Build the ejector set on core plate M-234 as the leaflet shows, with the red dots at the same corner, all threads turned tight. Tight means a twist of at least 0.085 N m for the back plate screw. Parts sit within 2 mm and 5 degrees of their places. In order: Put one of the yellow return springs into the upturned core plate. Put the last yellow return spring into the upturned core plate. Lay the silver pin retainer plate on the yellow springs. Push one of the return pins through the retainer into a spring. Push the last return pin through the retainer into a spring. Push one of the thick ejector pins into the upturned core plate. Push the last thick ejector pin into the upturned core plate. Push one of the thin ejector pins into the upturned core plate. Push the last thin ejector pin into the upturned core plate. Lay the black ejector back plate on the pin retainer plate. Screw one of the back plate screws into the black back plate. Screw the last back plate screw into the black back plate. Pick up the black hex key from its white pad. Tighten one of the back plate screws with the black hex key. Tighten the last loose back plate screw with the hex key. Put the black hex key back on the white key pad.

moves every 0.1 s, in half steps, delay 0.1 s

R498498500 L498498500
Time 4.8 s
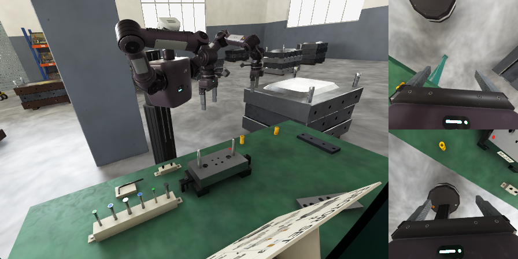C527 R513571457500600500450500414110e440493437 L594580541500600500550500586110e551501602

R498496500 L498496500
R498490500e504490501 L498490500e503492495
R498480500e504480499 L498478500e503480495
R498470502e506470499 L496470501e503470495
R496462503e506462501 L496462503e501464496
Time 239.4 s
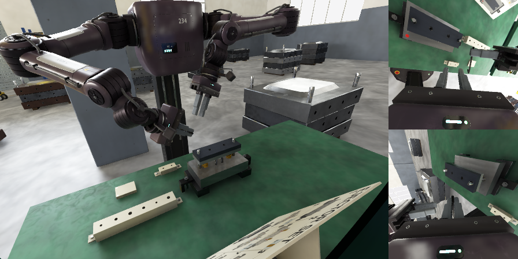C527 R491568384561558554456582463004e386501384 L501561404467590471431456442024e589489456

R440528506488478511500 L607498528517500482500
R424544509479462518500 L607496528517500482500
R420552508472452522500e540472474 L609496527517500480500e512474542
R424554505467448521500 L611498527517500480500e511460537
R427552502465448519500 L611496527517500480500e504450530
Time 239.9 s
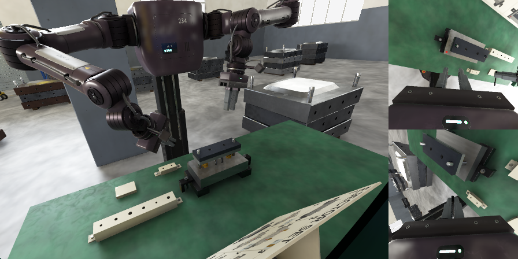C527 R473579386535574557461567437004e388496382 L531560411483597485426477437024e595482469

R431550501462448516500 L609494527517500480500e499442525
R433550499462448512500 L594494524515500483500e495444517
R436550498461448508500 L575494520511500486500e494456509
R438552498462448503500 L556496515508500490500e494476503
R440552496461448499500 L536498509505500493500
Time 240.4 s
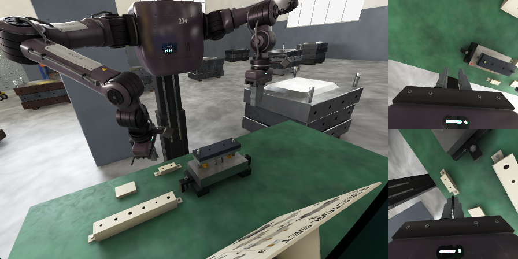C527 R454594385502593536495536407004e392492380 L556559416498600498424497435024e596469477

R442556495462450495500 L517498505503500495500
R444560495464450491500 L505498503
R451560498469458490500
R465552499478472492500
R480540500489486494500
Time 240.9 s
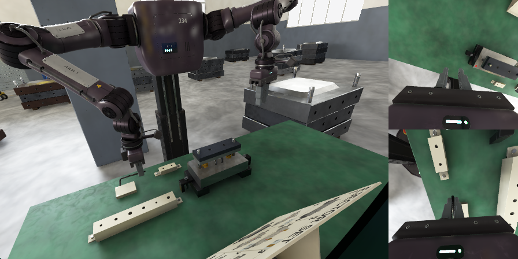C527 R440610384498600504538504408004e383494385 L560559417500600500424500435024e596467478

R490526500495494497500
R496514501
hold
hold
hold
hold
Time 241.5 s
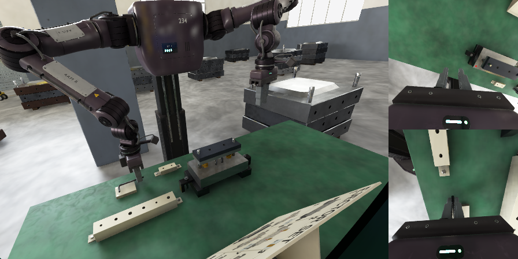C527 R438615383500600500542500409004e380497387 L560559417500600500424500435024e595467477

hold
R500498500
hold
hold
R500498502
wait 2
R498502502
R498506502
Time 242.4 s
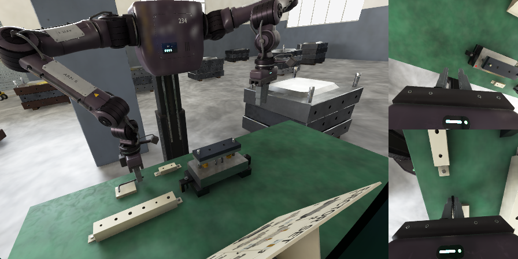C527 R438615383500600500542500409004e381497387 L560559417500600500424500435024e595467478

R498510502
R498508500500500500517
R498504500
hold
hold
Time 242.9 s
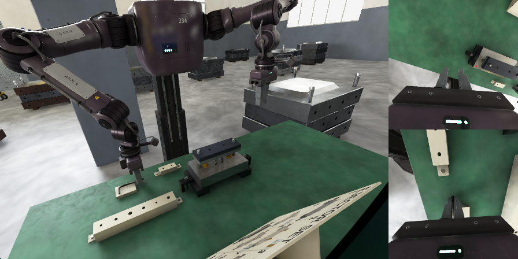C527 R438617383500600500542500409004e381498386 L560559417500600500424500435024e595467478

hold
hold
hold
hold
R498474502
R500444502
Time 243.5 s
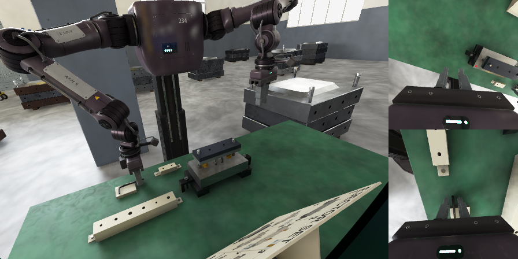C527 R438617383500600500542500409021e381498386 L560559417500600500424500435024e595467478

R504420497
R505408493
R506404489
R507406486
R506424487
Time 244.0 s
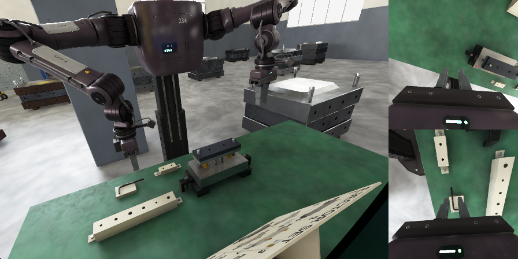C527 R438596381501600500542500409021e374490391 L560559417500600500424500435024e595467478

R504446491
R503466495
R504478497
hold
R500496502
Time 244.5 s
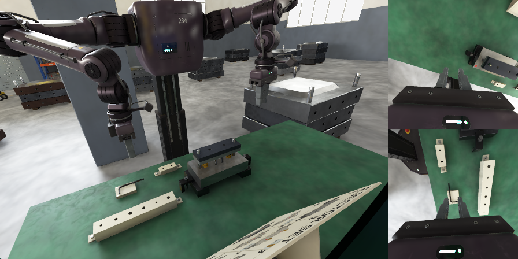C527 R440582379500600500542500409021e372487393 L560559417500600500424500435024e595467477

hold
hold
hold
hold
hold
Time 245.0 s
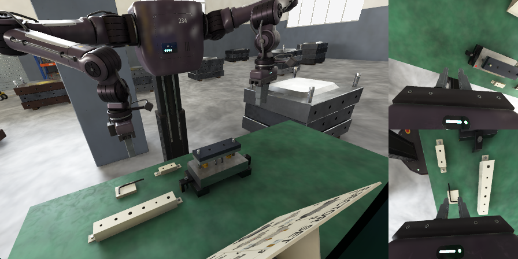C527 R440582379500600501542500409021e372487393 L560559417500600500424500435024e595467477

hold
hold
hold
hold
hold
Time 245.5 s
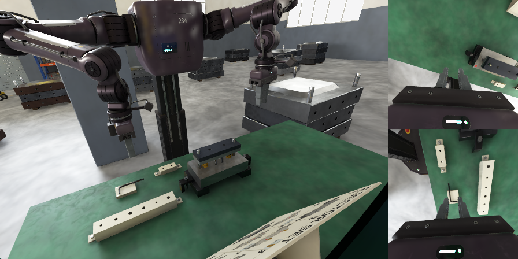C527 R440582379500600501542500409021e372487393 L560559417500600500424500435024e595467478

done
